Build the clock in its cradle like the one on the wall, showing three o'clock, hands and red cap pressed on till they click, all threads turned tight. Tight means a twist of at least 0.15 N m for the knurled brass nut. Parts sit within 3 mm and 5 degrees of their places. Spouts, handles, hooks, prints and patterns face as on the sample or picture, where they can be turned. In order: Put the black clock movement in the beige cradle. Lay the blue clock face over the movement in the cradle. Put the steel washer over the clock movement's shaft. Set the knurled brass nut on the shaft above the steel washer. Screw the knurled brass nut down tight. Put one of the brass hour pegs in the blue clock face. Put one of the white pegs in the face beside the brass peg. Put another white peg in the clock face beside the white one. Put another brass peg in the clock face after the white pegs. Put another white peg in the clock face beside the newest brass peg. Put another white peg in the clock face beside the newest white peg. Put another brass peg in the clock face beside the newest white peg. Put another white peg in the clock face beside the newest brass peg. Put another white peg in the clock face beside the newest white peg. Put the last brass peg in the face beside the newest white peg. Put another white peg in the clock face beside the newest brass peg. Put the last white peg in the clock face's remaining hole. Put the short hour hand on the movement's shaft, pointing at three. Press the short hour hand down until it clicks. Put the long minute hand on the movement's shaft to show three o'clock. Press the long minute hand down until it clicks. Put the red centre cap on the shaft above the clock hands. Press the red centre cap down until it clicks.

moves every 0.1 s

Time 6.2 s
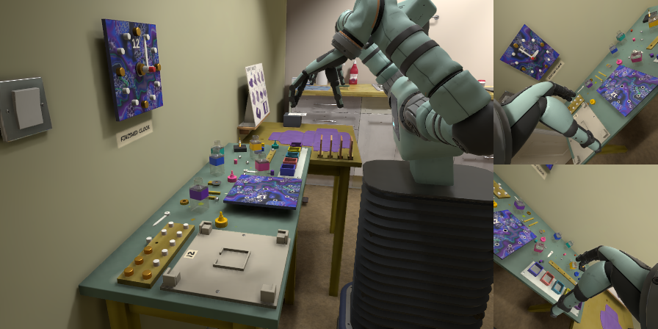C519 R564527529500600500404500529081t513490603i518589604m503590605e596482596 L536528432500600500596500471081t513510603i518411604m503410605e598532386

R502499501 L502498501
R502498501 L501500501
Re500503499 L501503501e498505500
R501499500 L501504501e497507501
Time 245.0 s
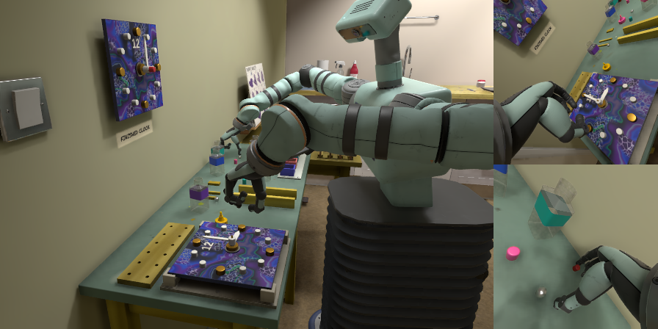C519 R479604581507600500400507506048t513498604i512581605m505536562e563528604 L496570386500600500581500442008t515475590i515446591m506463562e583526345

R507499500
R507499500
R507498500
R507498500
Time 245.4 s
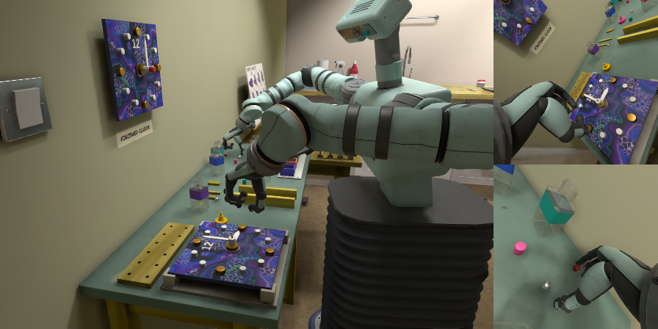C519 R482604581507600500400507506048t513498604i512581605m505536562e565528605 L496570386500600500581500442008t515475590i515446591m506463562e583526345

R507499499
R507499499
R506498500
R504498500
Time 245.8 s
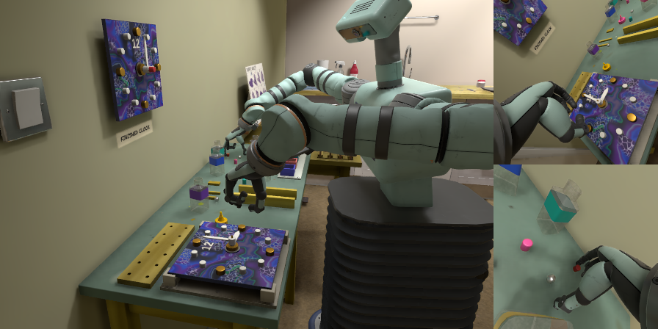C519 R485604581507600500400507506048t513498604i512581605m505536562e567527605 L496570386500600500581500442008t515475590i515446591m506463562e583526345

R502498500
R500493500
R499488500
R499490500
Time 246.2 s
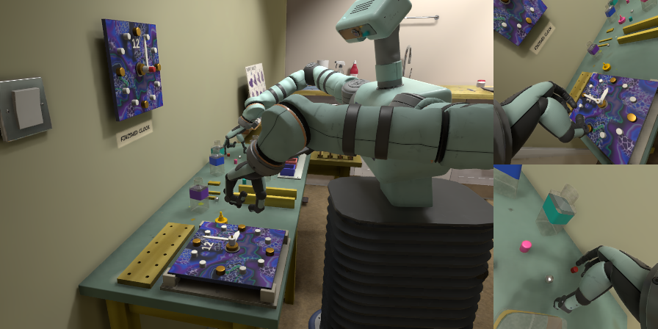C519 R485602581507600500400507506048t513498604i512581605m505536562e568526605 L496570386500600500581500442008t515475590i515446591m506463562e583526345

hold
R501498500
hold
Rt500501498i500497497
R499498501500502501500t500506494i500492490
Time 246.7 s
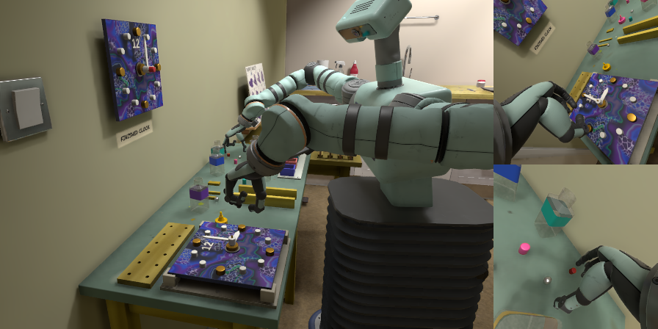C519 R484601581507600500400507506046t513499603i512578603m505536562e568526605 L496570386500600500581500442008t515475590i515446591m506463562e583526345

R496497502500504501500t500512487i500489487
R495497501500504501500t500511489i501490490
R496498501500504502500t500510492i501490495
R497498501t500508497i501490499
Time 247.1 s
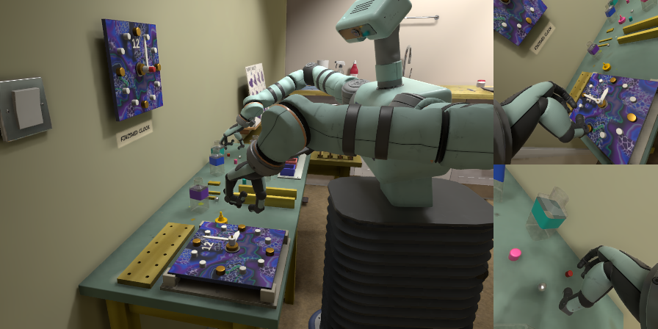C519 R482601581505600499401505512026t513512591i513565592m505536562e567527605 L496570386500600500581500442008t515475590i515446591m506463562e583526345

R498498501500503501500t501511499i501488500
R498498501501503501500t502511499i501495500e495498497
R497498501500503501500i501495500
R497498501500503501500t501505500i501497500
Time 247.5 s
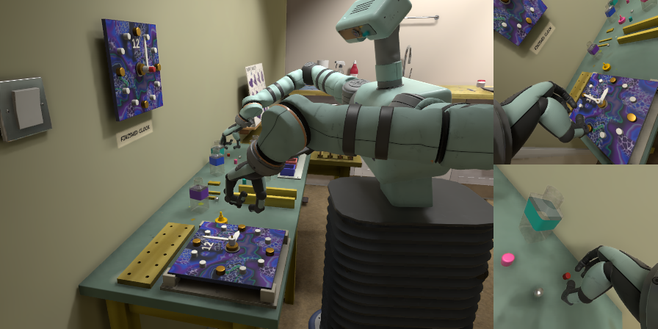C519 R480601582504600499401504516010t515523590i515556592m505536562e565526604 L496570386500600500581500442008t515475590i515446591m506463562e583526345

R498499500t499499500i500498499
R499500500500502501500t499497499i501494498m500500499
R499500501t500499500i500499500m500501500
R499500501500501501500t500501499i500498499m500501500
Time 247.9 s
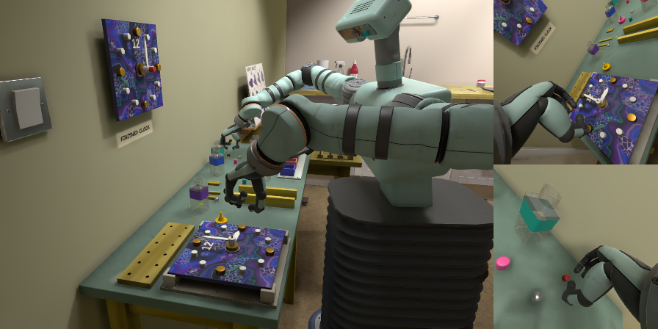C519 R479601582503600499402503519010t514522590i515552591m505537562e565527604 L496570386500600500581500442008t515475590i515446591m506463562e583526345

R499500500500502501500t501507498i501495498m500500498
R499500500501502501500t500502500i500501500m500500501
R499500501501501501500t500503499i500498499m500499500
R500500501500501501500t500499501i499504502m500500501
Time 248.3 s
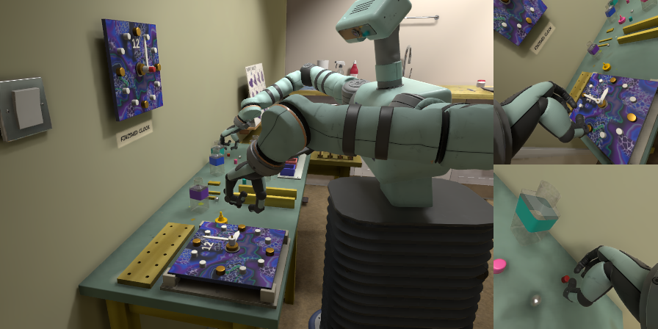C519 R478602582501600500402501521005t515526589i515551590m505536562e564527604 L496570386500600500581500442008t515475590i515446591m506463562e583526345

R500500501500502501500t500499501
R499500500
R499500500500501501500
hold
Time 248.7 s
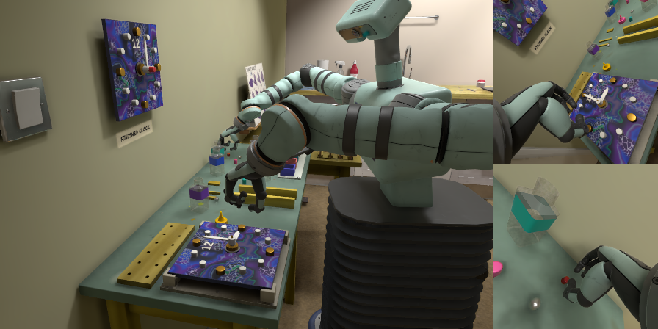C519 R478602582500600500403500523007t515525590i515554592m505537562e563528604 L496570386500600500581500442008t515475590i515446591m506463562e583526345

hold
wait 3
R501504500
R502509500
R502511500
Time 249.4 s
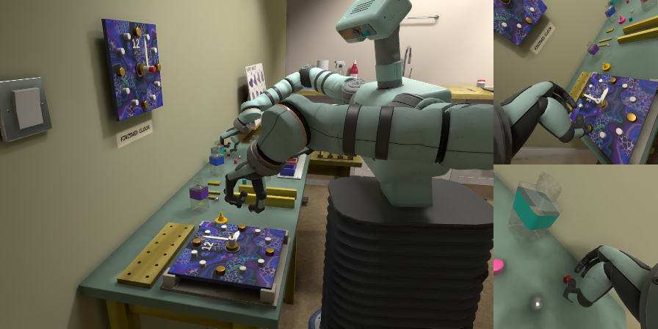C519 R478605582500600500403500523007t515525590i515554592m505537562e563529604 L496570386500600500581500442008t515475590i515446591m506463562e583526345

R501510500
R501506500
hold
hold
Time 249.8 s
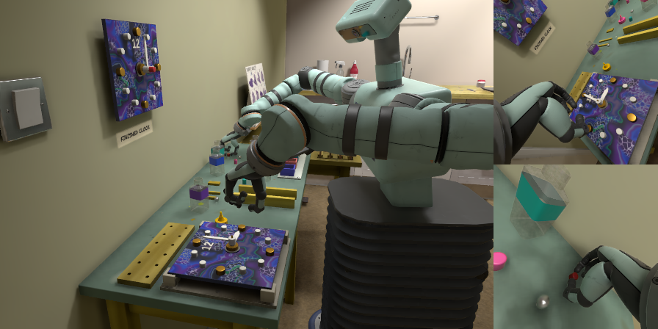C519 R478608582500600500403500523007t515525590i515554592m505537562e562530604 L496570386500600500581500442008t515475590i515446591m506463562e583526345

hold
Rt500505500i501495500
hold
Ri500495500
Rt500498500i500499500
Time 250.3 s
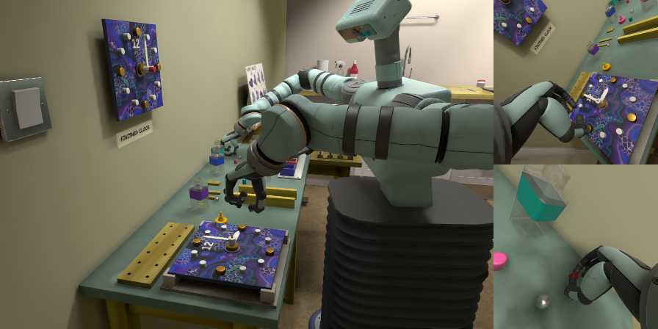C519 R478608582500600500403500523002t515528591i515550592m505537562e562530604 L496570386500600500581500442008t515475590i515446591m506463562e583526345

Rt500500498i500498498
R501497500500501500500t501503497i501495497m500500497
R502491499t501506497i501495497
R504484495
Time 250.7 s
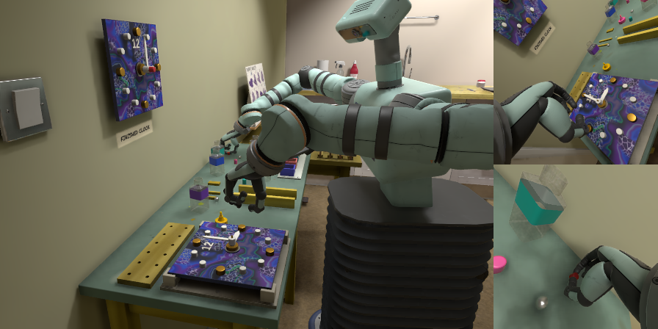C519 R478606582500600500403500524002t515528589i515549591m505537559e562530604 L496570386500600500581500442008t515475590i515446591m506463562e583526345

R511478483500499500500i501495498m500500497
R518475470500498500500
R522474463m500500497
R522473460500498500500t501506498m500500497
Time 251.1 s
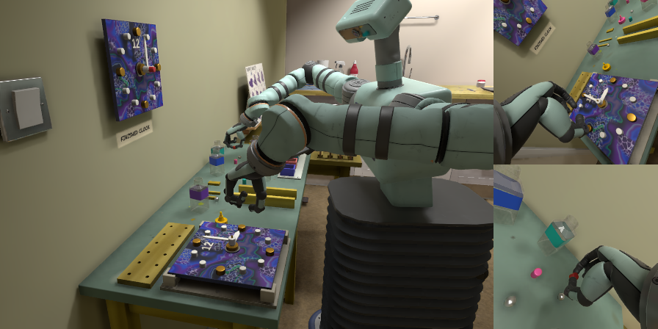C519 R486595569499600500402499522002t515528590i516549591m505537556e566525604 L496570386500600500581500442008t515475590i515446591m506463562e583526345

R517474457
R512475455500498500500
R507475454500498499500t500506498m500501498e479487487
R502474454500498499500
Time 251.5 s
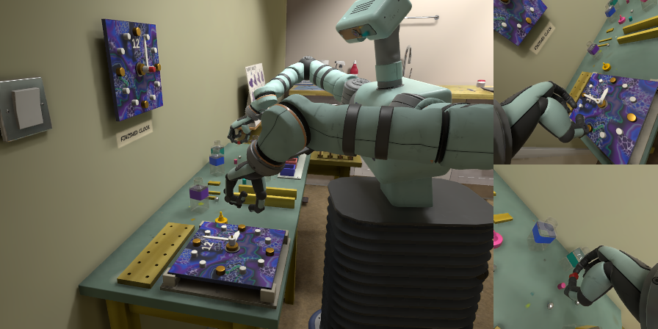C519 R490584549500600501402500519002t515529590i515549591m505537554e561520601 L496570386500600500581500442008t515475590i515446591m506463562e582526345

R495474455500498500500
R490475456499498500500
R487476458499498500500
R486477462500498500500
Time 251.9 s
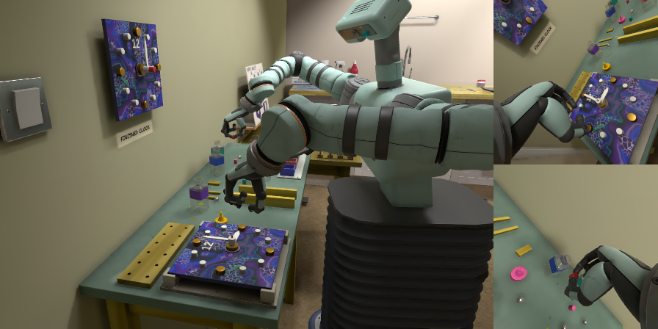C519 R485574530500600500401500516002t514529590i515549592m505538553e548515591 L496570386500600500581500442008t515475590i515446591m506463562e582526345

R489482471
R494488482499499500500
R498494492
hold
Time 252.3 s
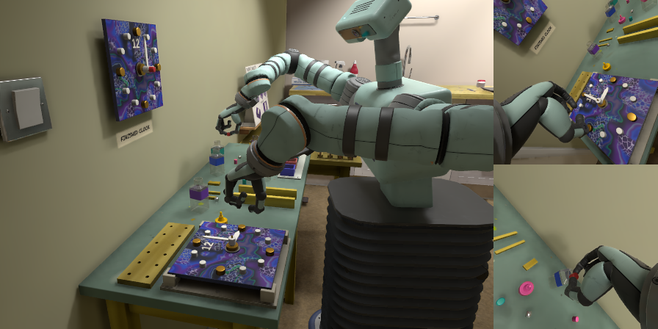C519 R482570522500600500401500515002t514529590i515549592m505538553e542513584 L496570386500600500581501442008t515475590i515446591m506463562e583527345

hold
hold
hold
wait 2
R501499502
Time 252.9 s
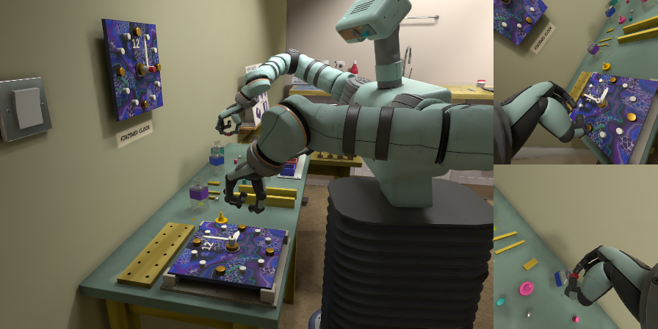C519 R482570522500600500401500515002t514529590i515549592m505538553e542513584 L496570386500600500581501442008t515475590i515446591m506463562e583527345

hold
hold
hold
B500503500
B498512500
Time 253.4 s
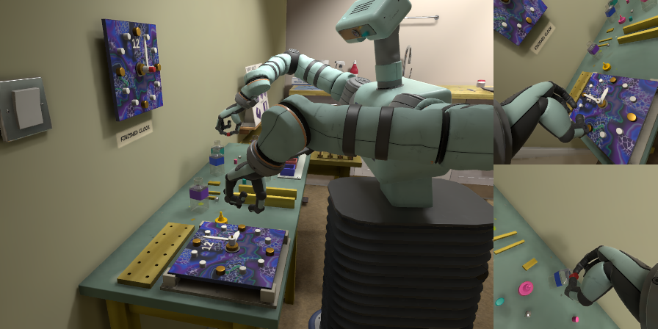C519 R482570523500600500401500515002t514529590i515549592m505538553e542513584 L496570386500600500581500442008t515475590i515446591m506463562e583527344

B496524500
B495536500
B493546500
B492554500
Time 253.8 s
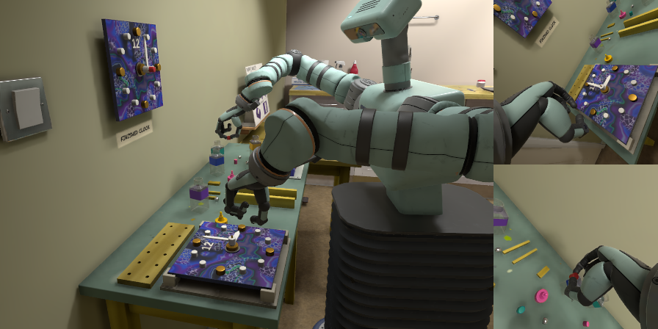C519 R483570508500600500401500515002t514529590i515549592m505538553e542513568 L497570371500600500581500442008t515475590i515446591m506463562e584527330

B491559501
B491561501
B491561500
B491557500
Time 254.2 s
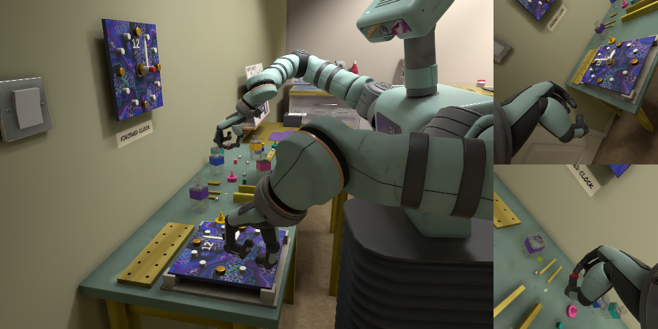C519 R484570480500600500401500515002t514529590i515549592m505538553e544513542 L498570343500600501581501442008t515475590i515446591m506463562e585527303

B492550501
B494542501
B496532500
B497520500
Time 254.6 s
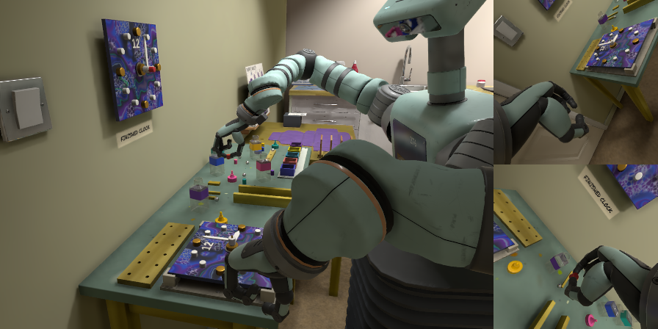C519 R485570460500600500401500515002t514529590i515549592m505538553e545513523 L500571323500600501581501442008t515475590i515446591m506463562e586526284

hold
hold
hold
hold
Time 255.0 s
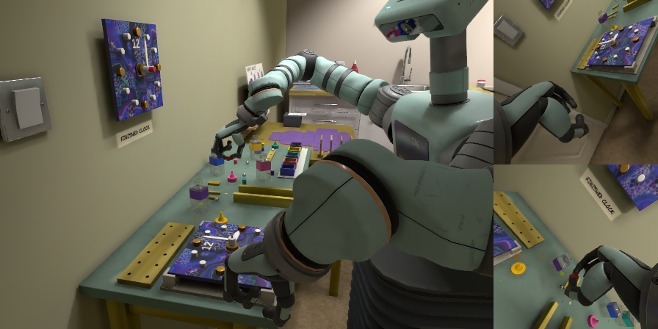C519 R485570460500600499401500515002t514529590i515549592m505538553e545513521 L500570323500600500581500442008t515475590i515446591m506463562e586526282

hold
hold
hold
hold
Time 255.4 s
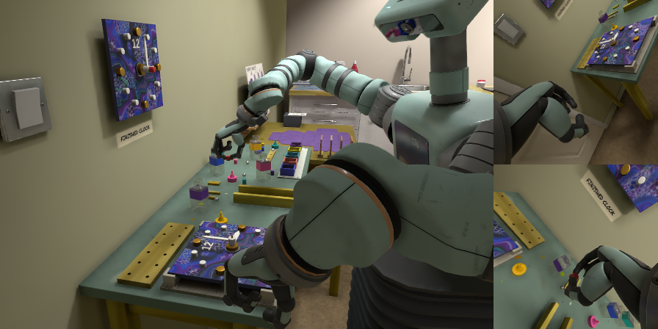C519 R485570459500600500401500515002t514529590i515549592m505538553e545513520 L500570322500600501582501442008t515475590i515446591m506463562e586527282

hold
hold
R502501493
R502503483500499500500
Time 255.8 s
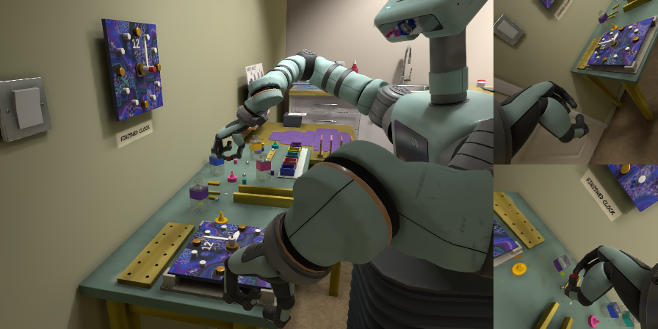C519 R485571458500600500401500515002t514529590i515549592m505538553e544513520 L500570322500600500581500442008t515475590i515446591m506463562e586527282

R503507470
R504510459500498500500
R504512453
R505513451500498501500
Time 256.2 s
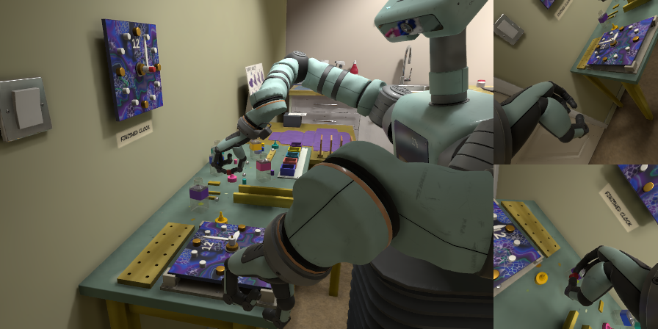C519 R486575441501600500401501513002t514529590i515549592m505538553e534514507 L500570322500600500582500442008t515475590i515446591m506463562e586526282

R505513450499497501500
R505512451
R505512451499498500500
R505512451500497500500
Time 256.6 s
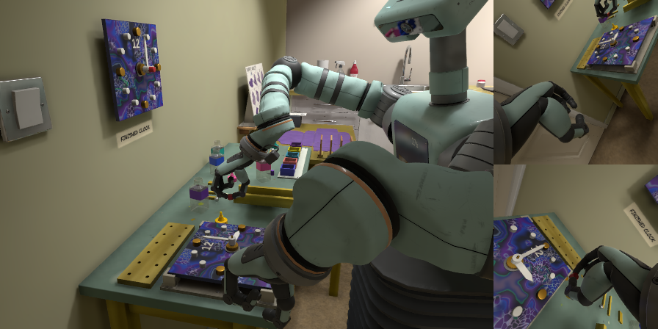C519 R488582419500600500400500510002t514529590i515549592m505538553e526517488 L500570322500600500582500442008t515475590i515446591m506463562e586526282

R504512453
R504512457499498501500
R503512471e495517472
R502511486
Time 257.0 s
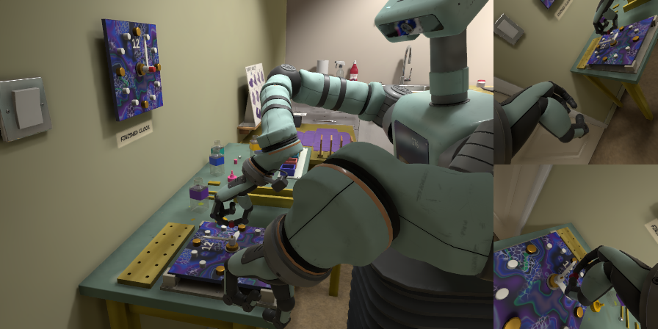C519 R489588400500600501400500507002t514529590i515549592m505538553e523522470 L500570322500600500582501442008t515475590i515446591m506463562e586527282

R501506496
hold
Rt502506498i501494497
hold
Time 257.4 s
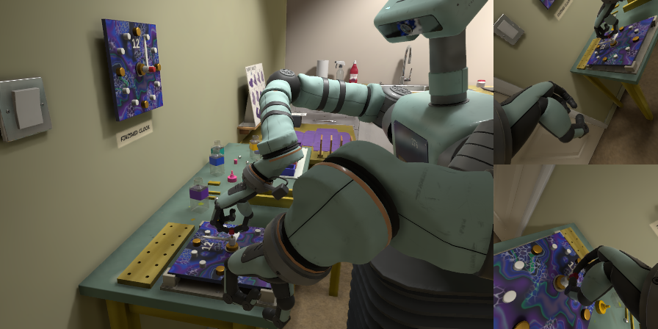C519 R489590399500600500400500507002t514529590i515549592m505538553e522524469 L500570322500600500581500442008t515475590i515446591m506463562e586527282

hold
hold
hold
R502500501
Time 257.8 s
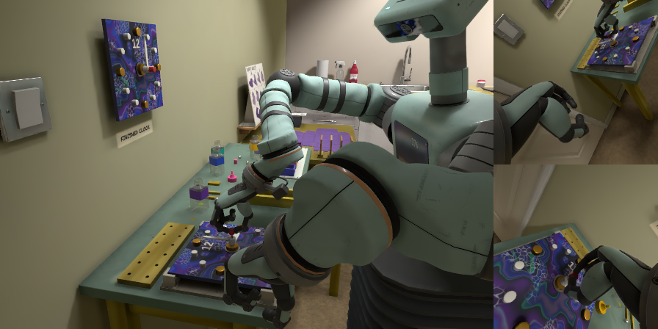C519 R489590399500600500400500507002t515529590i515549592m505538553e522524469 L500570322500600500582501442008t515475590i515446591m506463562e586527282

R502501501
R501502501
R501503501
R501502501
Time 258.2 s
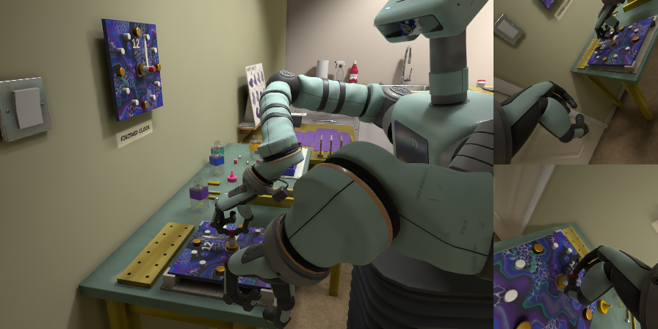C519 R489591399500600500400500507002t515529590i515549592m505538553e522525469 L500570322500600500582501442008t515475590i515446591m506463562e586527282

R501501501
hold
hold
hold
Rt500503499i500497499
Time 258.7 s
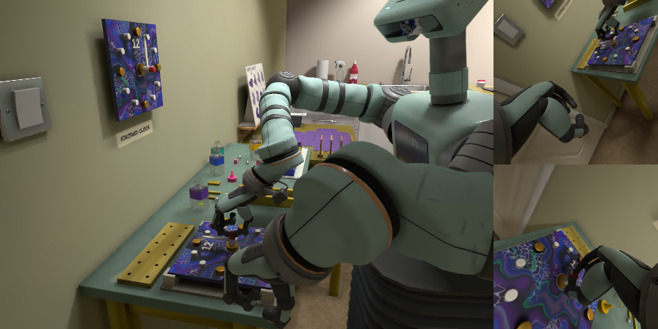C519 R489592399500600500400500507002t516529590i515549592m505538553e522525469 L500570322500600500582501442008t515475590i515446591m506463562e586527282

Rt500499500i500499500
Ri500501500
Rt500498500i500502500
Rt500498500i500503500
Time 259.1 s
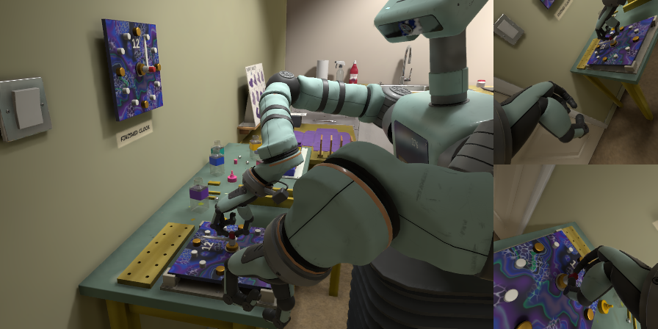C519 R489592399500600500400500507004t515527591i515550592m505538553e522525469 L500570322500600500582501442008t515475590i515446591m506463562e586527282

hold
Rt500499500m500500501
Rm500499504
Rm500498506
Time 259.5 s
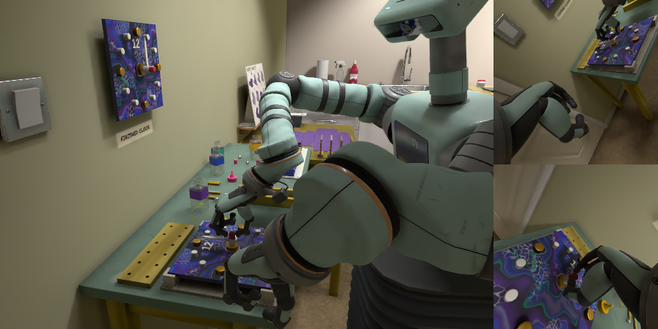C519 R489592399500600500400500507007t515526591i515552592m505537554e522525469 L500570322500600500582501442008t515475590i515446591m506463562e586527282

R501498501m500499506
R502495501m500500505
R502491501t499500500
R502491502m500500502
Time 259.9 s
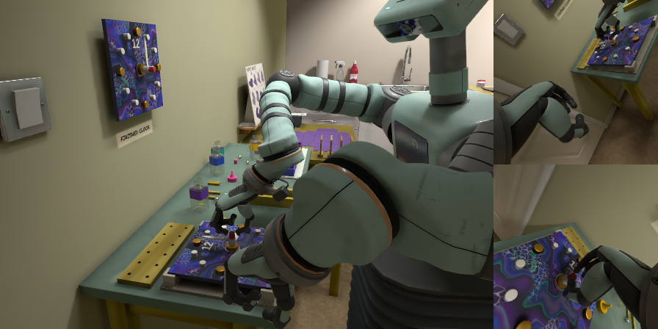C519 R489590399500600500400500507006t515525591i515553592m505536561e522524469 L500570322500600500581500442008t515475590i515446591m506463562e586527282

R501494502
R501497501m500500501
hold
hold
Rt500505500i500494500
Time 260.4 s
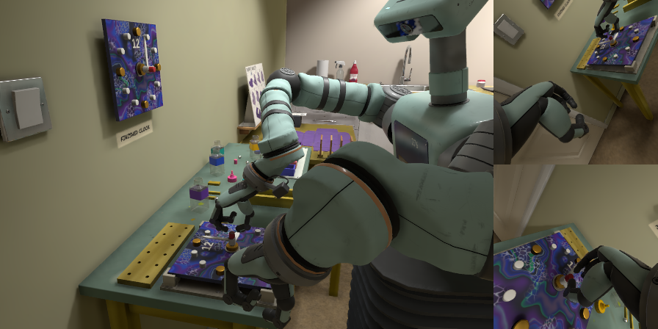C519 R489589399500600500400500507006t514526591i515553592m505536562e522524470 L500570322500600500582500442008t515475590i515446591m506463562e586527282

hold
hold
Rt500503500i501494499
Rt500502500i501495499
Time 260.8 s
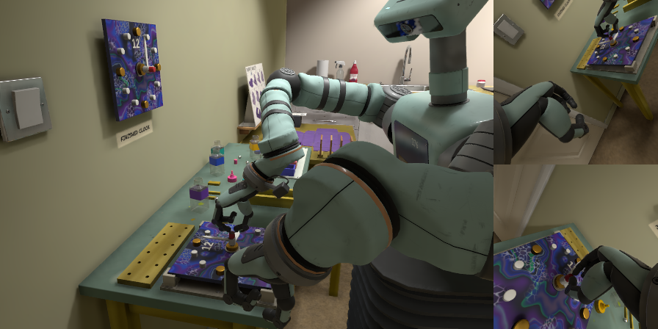C519 R489589399500600500400500507000t514530591i515546592m506536562e522523470 L500570322500600500582501442008t515475590i515446591m506463562e586527282

Rt500503500
Rt500504500
Rt500504500i500499500
Rt500505500
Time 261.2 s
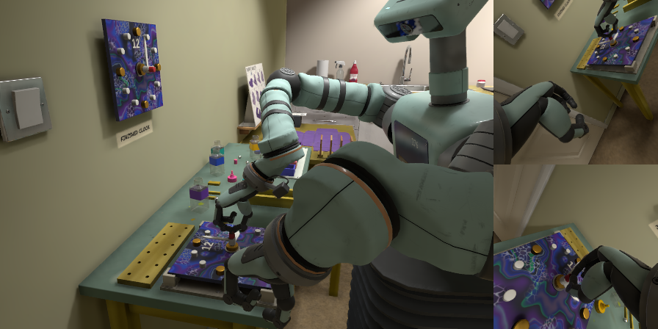C519 R489589399500600500400500507000t514533591i516543592m505536562e522524470 L500570322500600500582501442008t515475590i515446591m506463562e586527282

R501499500t500502498i500497498m500500499
R501501500t501502498m500500498
R501503501t501502498i501496498m500500497
R501504501m500500497
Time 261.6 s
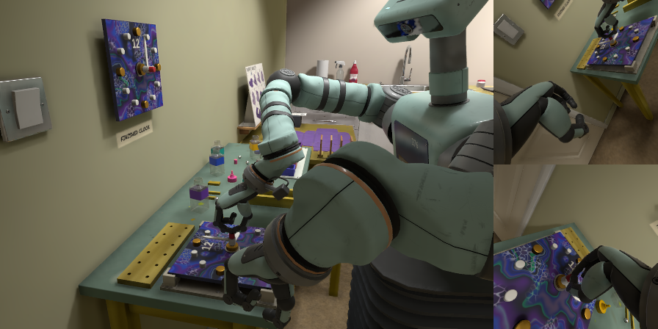C519 R489590399500600500400500506000t514534590i516543591m506536560e522524469 L500570322500600500582501442008t515475590i515446591m506463562e586527282

R501505501t501504498i501496498
R501507502t501507496i501493496m500500498
R501509501t501509495i501491495m500500497
R501509501
